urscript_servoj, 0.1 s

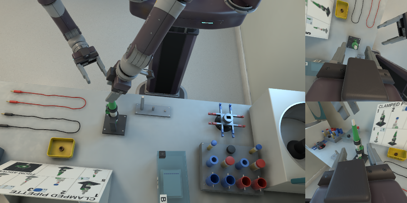R joints 79 82 18 94 -112 -75 -14, 291 -333 998, 80 58 -16, 59 -81 0, 64. L joints -46 56 7 80 -136 -22 101, 398 -254 1075, 4 -42 -91, -100 -8 -1, 60. Torso joints 925. Base. Camera 830 -137 1809, -48 4 -88, -6 99 8
servoj([1.3804, 1.4341, 0.3176, 1.6346, -1.9553, -1.3078, -0.2358]) # right
rq_move(82) # right
servoj([-0.8104, 0.9821, 0.1275, 1.4003, -2.3651, -0.3844, 1.7636]) # left
rq_move(93) # left
set_torso([0.925])
set_base([0.000, 0.000, 0.0000])

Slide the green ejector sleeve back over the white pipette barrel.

servoj([1.3798, 1.4330, 0.3183, 1.6362, -1.9538, -1.3066, -0.2373]) # right
servoj([-0.7733, 0.8742, 0.1150, 1.4891, -2.4112, -0.4247, 1.7827]) # left
set_base([0.000, 0.000, -0.0002])
